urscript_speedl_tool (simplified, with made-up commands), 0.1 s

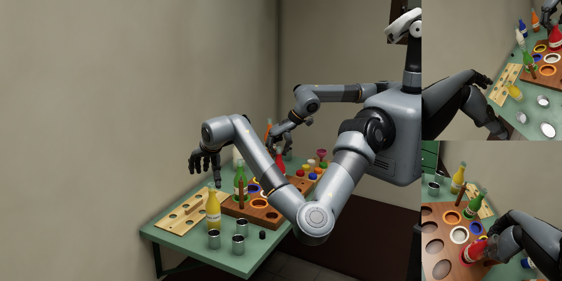R 220 783 1590, -1 100 0, -100 -1 8, 20, tips 17 28 124, 25 65 125, 6 65 124, -13 42 57. L -41 692 1260, 0 100 -1, 43 -1 -90, 96, tips 17 13 122, 29 -106 123, 6 -107 125, -18 -107 121. Base. Camera 960, -2 41 91, 100 5 0

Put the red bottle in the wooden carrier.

right: speedl(in_tool([-0.003, -0.001, -0.054, 0.00, 0.00, 0.00]), a=5)
right: rq_move(170)
right: set_thumb([0.000, -0.045, 0.000])
right: set_index([0.006, 0.056, 0.000])
right: set_middle([0.000, 0.051, 0.000])
right: set_ring([-0.001, -0.004, 0.031])
left: speedl(in_tool([0.000, 0.000, 0.000, 0.00, 0.00, 0.00]), a=5)
left: rq_move(0)
left: set_thumb([0.000, 0.000, 0.000])
left: set_index([0.000, 0.000, 0.000])
left: set_middle([0.000, 0.000, 0.000])
left: set_ring([0.000, 0.000, 0.000])
set_base([0.000, 0.000, 0.00])
